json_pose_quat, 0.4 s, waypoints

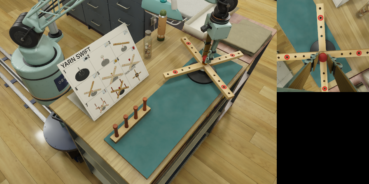R 941 337 153, 0 0 -100, -55 84 0, 39. Base. Camera 950 -652 995, -25 56 -79, 92 40 0
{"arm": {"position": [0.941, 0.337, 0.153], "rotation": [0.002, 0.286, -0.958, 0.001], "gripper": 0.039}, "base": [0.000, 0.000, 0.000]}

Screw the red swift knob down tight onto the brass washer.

{"arm": {"gripper": 0.054}}
